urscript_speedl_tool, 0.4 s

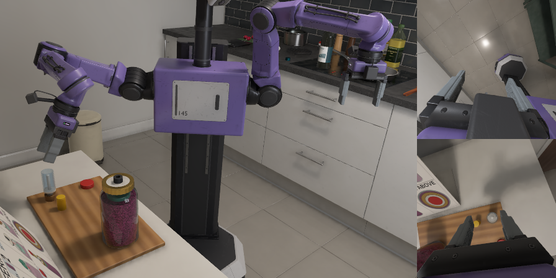R -417 518 967, -38 89 -26, -55 0 83, 60. L 474 372 1125, 0 100 0, -100 0 -1, 94. Base. Camera 687, 2 42 91, 100 -6 0

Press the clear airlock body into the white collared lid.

speedl(in_tool([-0.024, 0.013, 0.060, 0.08, 0.06, -0.12]), a=5) # right
rq_move(93) # right
speedl(in_tool([0.000, 0.000, 0.000, 0.00, 0.00, 0.00]), a=5) # left
rq_move(0) # left
set_base([0.000, 0.000, 0.000])
